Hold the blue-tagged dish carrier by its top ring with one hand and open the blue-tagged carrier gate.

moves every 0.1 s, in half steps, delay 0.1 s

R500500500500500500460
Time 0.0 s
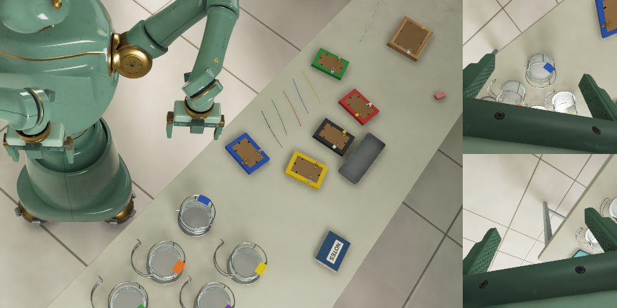C561 R439781383500600499600500505110e369734401 L524792414499600500600501505110e535727486

R505504503501502497460 L501502497500502500500
R512514505503506495460 L503506491500508500500e518516490
R525532507505512488460 L508516479498516501500e540534479
R543552510508518479460 L513528467498524501500e548544466
R552562511509522474484 L517534459498530501500
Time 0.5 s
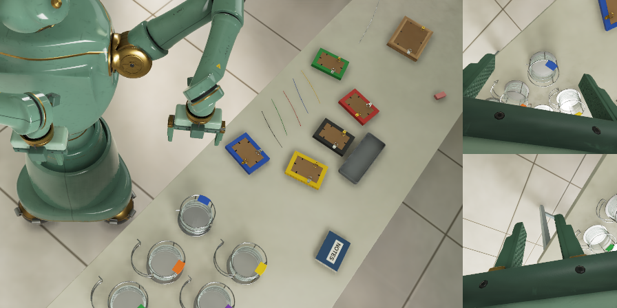C561 R445787385509600503600491497028e369741396 L526795410499600499600501494110e542733481

R552566513511524474500 L516534457498534501500
R552564513511524474500 L517532459496532501500
R554562511510524472500 L515534462496532501500
R554560511510524472500 L515534462496532501500
R553560509510524472500 L513534462496532501500
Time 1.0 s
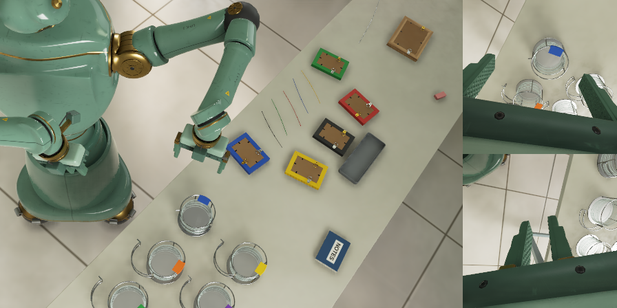C561 R460805388534594507591469474022e369759388 L531804399497600498593502464110e550744470

R551560509510524472500 L512534465496532501500
R550558507510526472500 L513534467496532501500
R550554505509526474500 L513536469496532501500
R550554505509524474500 L511536469498532501500
R547552504510524472500 L508536472498532501500
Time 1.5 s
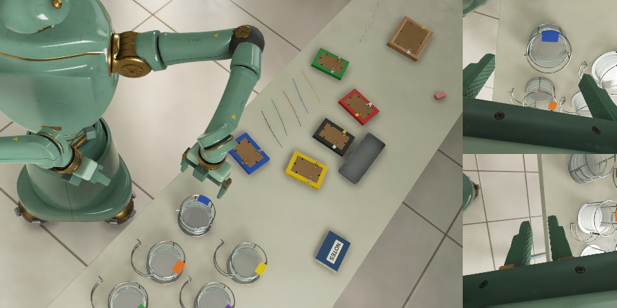C561 R474820390557582505573453451022e370777384 L534814389494600497578502437110e555753462

R545550503510524472500 L507536475496532501500
R542548502508524472500 L508538479496532501500
R544546501508524472500 L507540481496532501500
R542542500510524472500 L503540484496532501500
R541540496510526472500 L502540487496532501500
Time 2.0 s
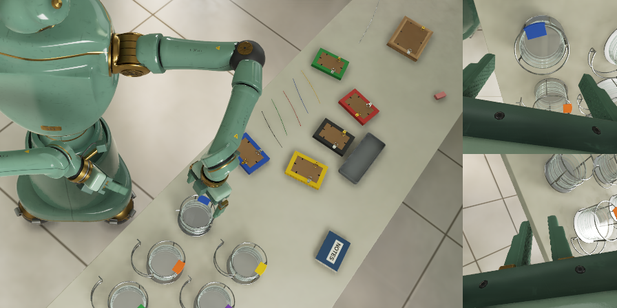C561 R485832390574567499550444434022e371793385 L536824384492600496558502418110e556758457

R536536493509524474500 L501538489496530501500
R530530495507520477500 L498534494499528503500
R522520495505516482500 L497526499498520501500
R513512496503512489500 L497516499498512501500
R506506498 L500508500498506501500
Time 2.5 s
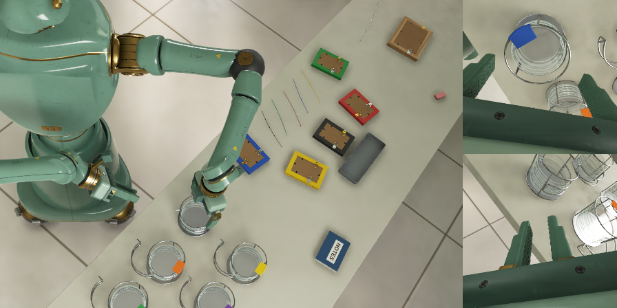C561 R493840389585552489525442423022e373812391 L536833382490599497536501407110e557763453

R502502499499502498500
R500500500
L498498501500500500500
hold
hold
L495528504500502500500
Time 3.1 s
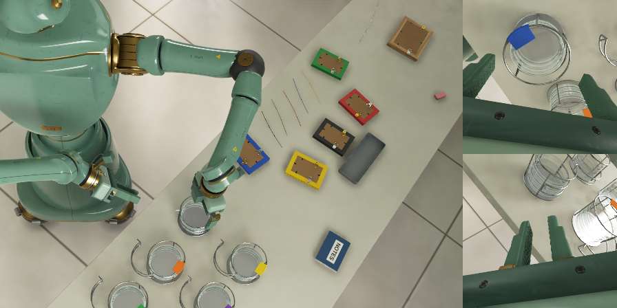C561 R493841389586550488523441422022e374815392 L536834381490599496535500406110e557763453

L489554505
L489558504498502501500
L492546502
L496526501
L500508500
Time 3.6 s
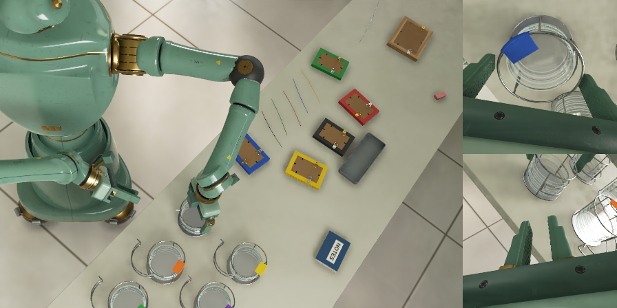C561 R493841389585550488523441422022e374815392 L534847382489599496533500406110e557766450

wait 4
L498498501
hold
hold
hold
L501498502500500500460
L501498502500500500460
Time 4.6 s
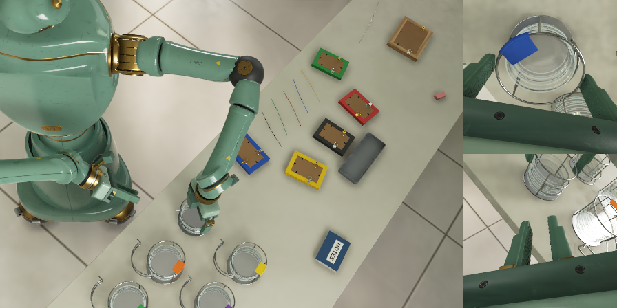C561 R493841389586550488523441422022e374815392 L534846382489599496533500406109e557766450

L498498501500500500460
L498498501500500500490
L498498501500500500490
L501498502500500500490
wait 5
L494490502500498500500
L487482506500494500500
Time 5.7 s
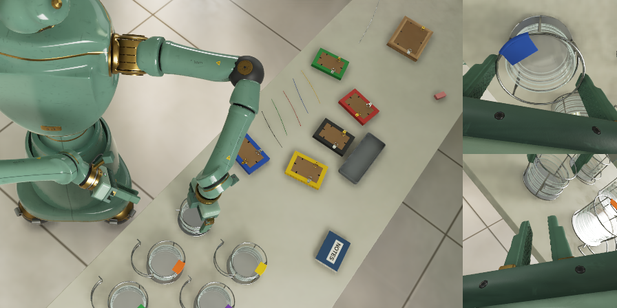C561 R493841389586550488523441422022e374815392 L534846382489599496533500406102e557766451

L466476513500486500500
L444476522500478500500e501494510
L435482526500474500500
L437492526500474500500
L452496519500480500500
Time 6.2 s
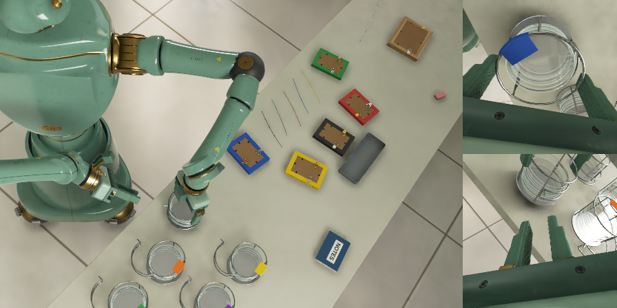C561 R493840389586550488523441422022e374815392 L522842387491599494550500413102e557763452

L471496513501488502500
L487496506
L495498504498498501500
L498498501
L500496500500500500500
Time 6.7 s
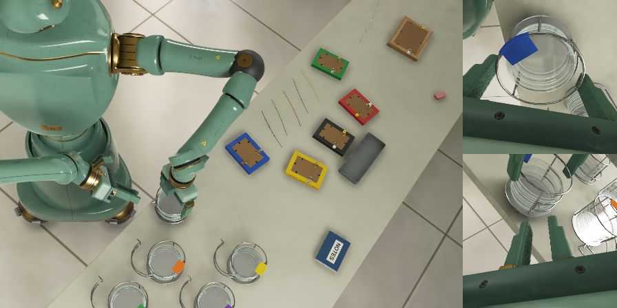C561 R493841389586550488523441422022e374815392 L516842389491599493557500418102e556762452

hold
hold
R525514499
R549526495499498498500
R553528496
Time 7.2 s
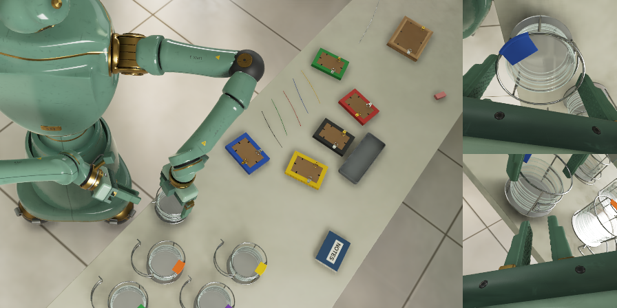C561 R495842389586550488523441422022e376815392 L516842389491599493557500418102e556762452

R541524496
R523514499
hold
L498498501
hold
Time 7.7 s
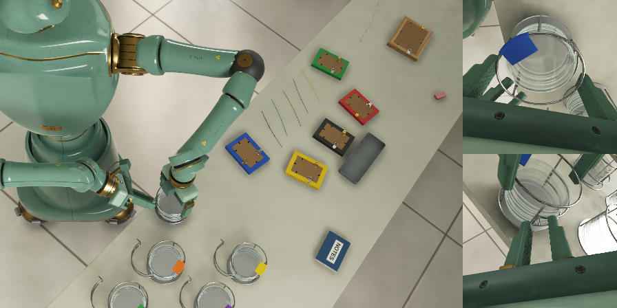C561 R504847388586550488524441423022e384817396 L516842389491599493557500418102e556762452

R500498500
hold
R500498500500500500478
hold
hold
hold
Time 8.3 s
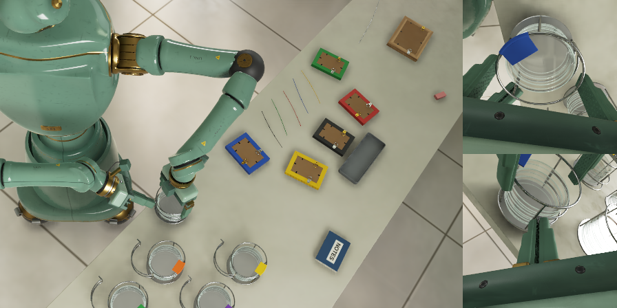C561 R504847388586550488524441423002e384817395 L516842389491599493556500417102e556762452

hold
hold
R500498500500496500500 L499498504500504500500
R499500496500494500500 L500498506500508500500
R500500492500488500500 L502498508500516500500
R498500488500484500500 L503498510500524500500
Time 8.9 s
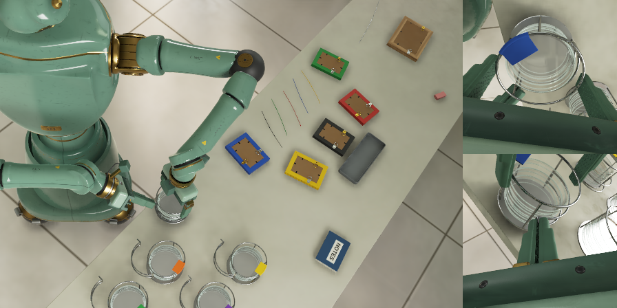C561 R504847387586550493528441424002e384814394 L517842390490599494551499414102e557763453

R500500485498482501500 L504496511500526500500
R501498483498482501500 L504496513502526499500
R500498481500484500500e511478496 L504496511502526499500
R503498482500484500500e515488502 L504496511500528500500
R503498482500482500500e519500507 L505498511500528500500
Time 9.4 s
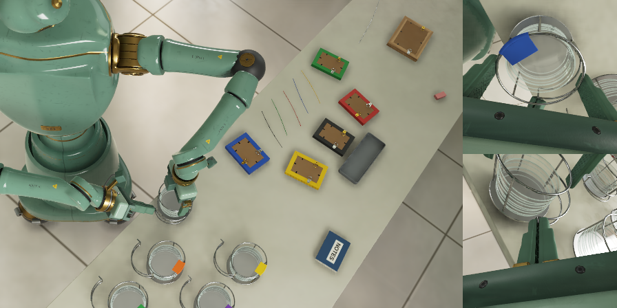C561 R504847382586550507540441430002e387808392 L518842393490599496528499404102e558767456

R505498484500482500500 L506498513501526502500
R506496486498482501500 L505498511500526500500
R506496486498482501500 L505498511500526500500
R505496490499484498500 L505498509502524499500
R506498494499488498500 L504500507502520499500
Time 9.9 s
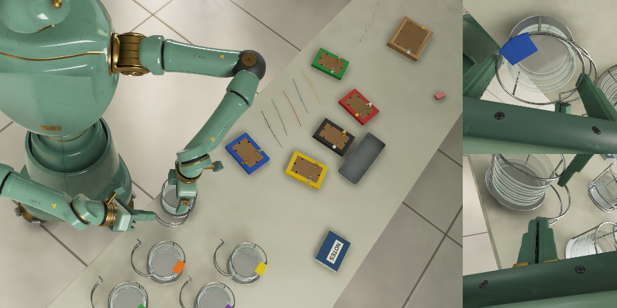C561 R505847378584550522552441438002e394809396 L520842395489599498505499400102e559771459

R505498496499494498500 L502500506502512499500
R504496499500496500500 L499498504502508499500
L499498504
hold
hold
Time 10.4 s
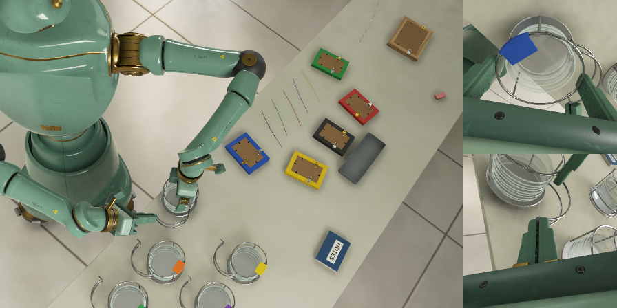C561 R506847377583551525554441440002e397808397 L521842396489599499498499400102e559772460

hold
R503498501499500498539
hold
hold
hold
hold
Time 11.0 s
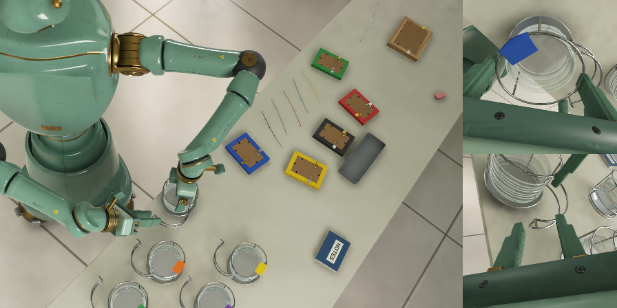C561 R506847377583550525554441440041e398808398 L521842396489599500498499400102e559771459

hold
R489492497
R477486494
R457474488
R438462484 L503498497
R422452478 L530500476500494500500
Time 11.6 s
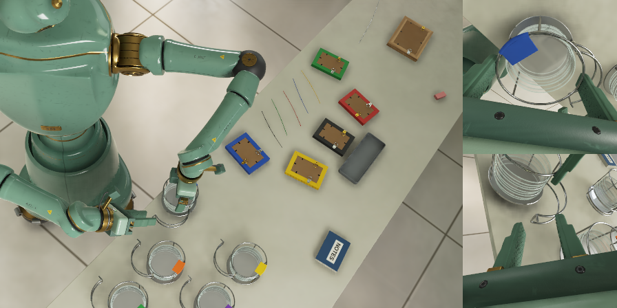C561 R501844375583550525554440440041e391808394 L521842396489599500498499400102e559771459

R418448477 L557504455500488500500
R433458481 L559518454500486500500
R459474490 L544528466497490499500
R480488498 L524520482497494499500
hold
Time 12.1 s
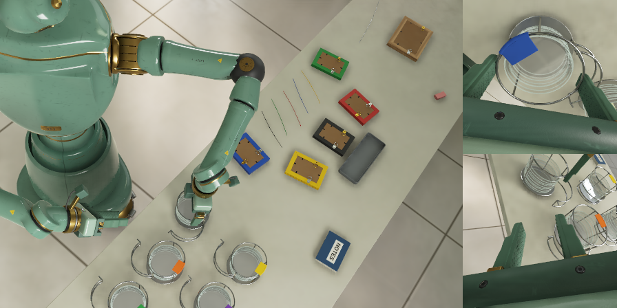C561 R483833370583550525554440440041e372803387 L533846386489599498507499400102e558767453

hold
L501502502
L500498500500500500500
hold
hold
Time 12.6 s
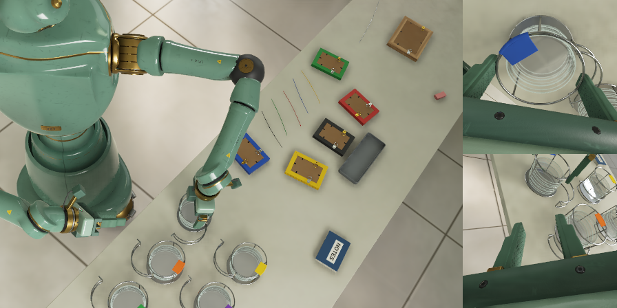C561 R483833370583550525554441440041e372803387 L533846385489599499507499400102e558767453

hold
L499500503500500500510
hold
hold
L500498500
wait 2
L501492502
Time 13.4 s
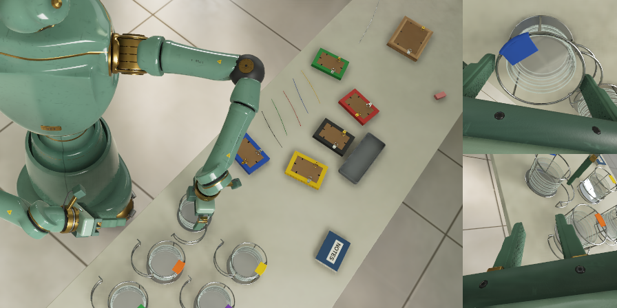C561 R483833370583550525554441440041e372803387 L533846385489599498507499400110e558767453

L503482503
L503464503
L505446503
L504430501
L504422501
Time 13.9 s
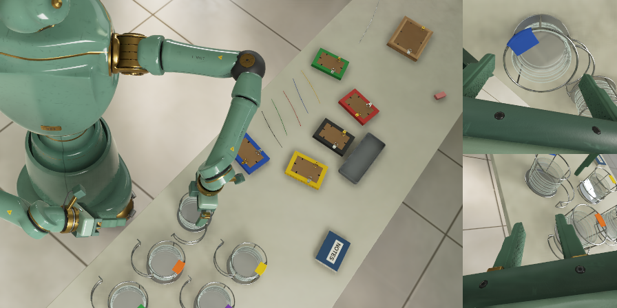C561 R483833370583550525554441440041e372803387 L534837386489599498507499400110e558767455

L505418503
L505420503
L503440501
L501462502
L500482500
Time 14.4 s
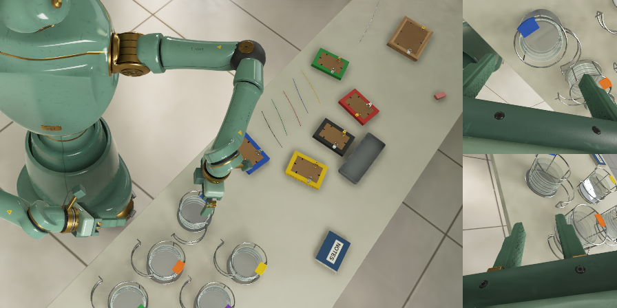C561 R483833370583550525554441440041e372803387 L535818386489599498507499400110e557759458

L500494500
hold
hold
hold
hold
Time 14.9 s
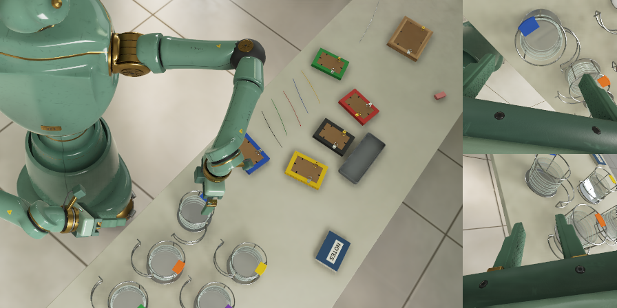C561 R483833370583550525554441440041e372803387 L535817386489599499507499400110e556759458

hold
hold
hold
hold
hold
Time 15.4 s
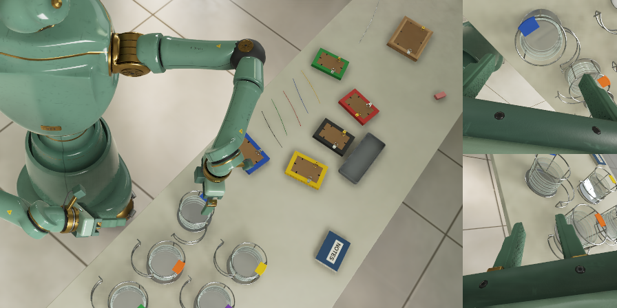C561 R483833370583550525554441440041e372803387 L535817386489599499507499400110e556759458

done
